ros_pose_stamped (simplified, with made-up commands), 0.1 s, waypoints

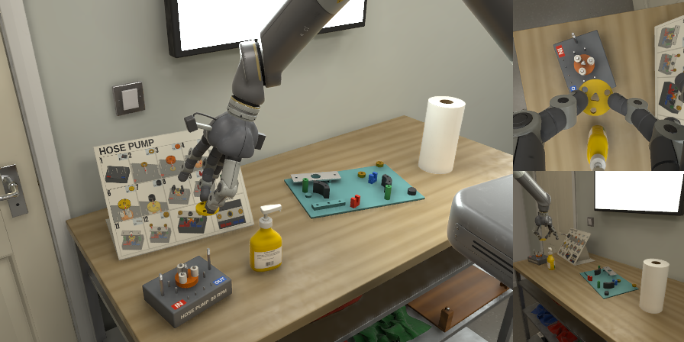R 494 438 1044, 3 40 -92, 100 -8 0, 22, tips 0 -25 176, 30 94 176, 0 21 178, -30 95 176. Base. Camera -308 716 1535, 80 -38 -46, -44 -90 -1
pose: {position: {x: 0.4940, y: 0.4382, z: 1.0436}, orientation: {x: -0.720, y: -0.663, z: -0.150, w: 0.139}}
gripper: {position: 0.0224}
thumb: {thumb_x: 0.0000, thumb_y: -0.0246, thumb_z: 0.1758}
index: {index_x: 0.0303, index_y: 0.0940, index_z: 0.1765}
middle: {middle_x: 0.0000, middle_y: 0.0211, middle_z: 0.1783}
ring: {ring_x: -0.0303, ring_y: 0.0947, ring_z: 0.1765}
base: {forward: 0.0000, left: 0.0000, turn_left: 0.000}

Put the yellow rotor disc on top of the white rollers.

pose: {position: {x: 0.4712, y: 0.4965, z: 0.9834}, orientation: {x: -0.704, y: -0.680, z: -0.149, w: 0.143}}
gripper: {position: 0.0078}
thumb: {thumb_x: 0.0000, thumb_y: -0.0116, thumb_z: 0.1713}
index: {index_x: 0.0303, index_y: 0.0944, index_z: 0.1765}
middle: {middle_x: 0.0000, middle_y: 0.0012, middle_z: 0.1701}
ring: {ring_x: -0.0303, ring_y: 0.0946, ring_z: 0.1765}
